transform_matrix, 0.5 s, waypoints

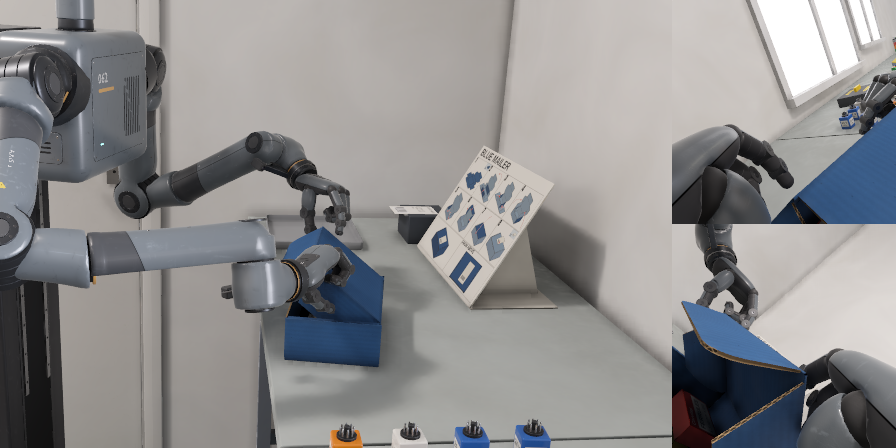R 554 -99 127, 40 60 -70, 21 68 70, 32, tips 17 14 124, 27 82 125, 6 44 75, -13 40 67. L 497 121 160, 23 -46 -86, -85 33 -41, 32, tips 17 -13 124, 27 -80 125, 6 -44 74, -13 -40 66. Base. Camera 757 -1373 600, -16 95 -27, 98 18 5
right matrix: -0.893 0.207 0.399 0.554 0.425 0.680 0.598 -0.099 -0.147 0.704 -0.695 0.127; gripper: 0.032; thumb: 0.017 0.014 0.124; index: 0.027 0.082 0.125; middle: 0.006 0.044 0.075; ring: -0.013 0.040 0.067
left matrix: -0.468 -0.852 0.233 0.497 -0.827 0.330 -0.456 0.121 0.312 -0.406 -0.859 0.160; gripper: 0.032; thumb: 0.017 -0.013 0.124; index: 0.027 -0.080 0.125; middle: 0.006 -0.044 0.074; ring: -0.013 -0.040 0.066
base: 0.000 0.000 0.000

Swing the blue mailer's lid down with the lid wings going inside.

right matrix: -0.897 0.183 0.402 0.554 0.400 0.720 0.567 -0.100 -0.186 0.670 -0.719 0.129; gripper: 0.031; thumb: 0.018 0.014 0.124; index: 0.026 0.078 0.125
left matrix: -0.029 -0.999 -0.030 0.480 -0.890 0.040 -0.454 0.091 0.454 0.013 -0.891 0.176; gripper: 0.033; index: 0.026 -0.080 0.125; middle: 0.006 -0.044 0.075
